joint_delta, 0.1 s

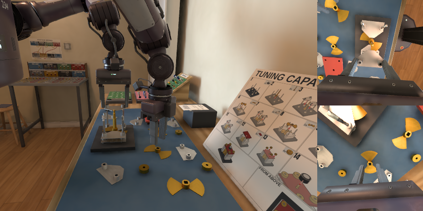R joints 110 20 -127 90 -60 18 29, 522 -116 908, 0 0 -100, 78 63 0, 32. L joints 117 19 -115 112 -67 18 85, 408 44 972, -1 0 -100, -99 11 1, 69. Torso joints 732. Base. Camera 380 -562 1148, 29 91 -29, 96 -29 4

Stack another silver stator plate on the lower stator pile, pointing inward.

L493498497498504493499496 B500500500
